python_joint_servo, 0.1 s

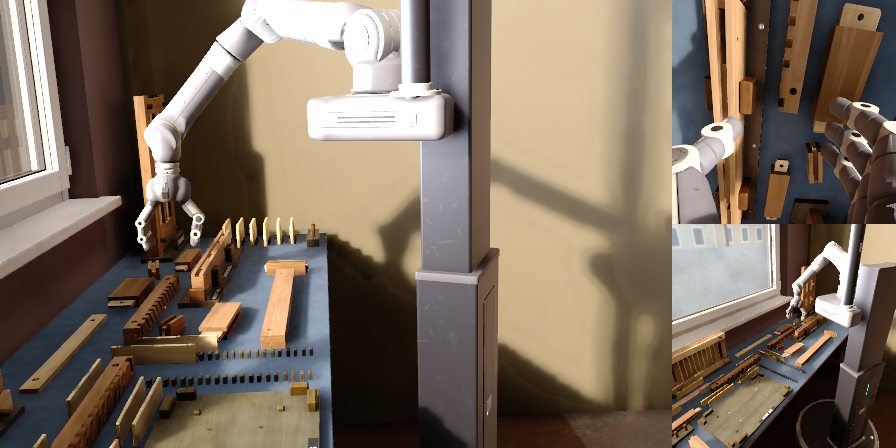R joints 28 72 32 79 -59 47 -21, 684 -76 139, 2 3 -100, 87 49 3, 94, tips 0 -60 176, 30 58 178, 0 58 178, -30 58 178. Torso joints 979. Base. Camera -411 1313 529, 40 -89 -21, -92 -40 -4
arm.servo_j([0.492, 1.265, 0.551, 1.379, -1.024, 0.827, -0.373])
arm.gripper.move(0.094)
arm.move_thumb(0.000, -0.060, 0.176)
arm.move_index(0.030, 0.058, 0.178)
arm.move_middle(0.000, 0.058, 0.178)
arm.move_ring(-0.030, 0.058, 0.178)
torso.move(0.979)
base.move(0.000, 0.000, 0.000)

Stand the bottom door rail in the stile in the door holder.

arm.servo_j([0.394, 1.298, 0.547, 1.321, -1.021, 0.846, -0.333])
arm.gripper.move(0.095)
arm.move_thumb(0.000, -0.061, 0.176)
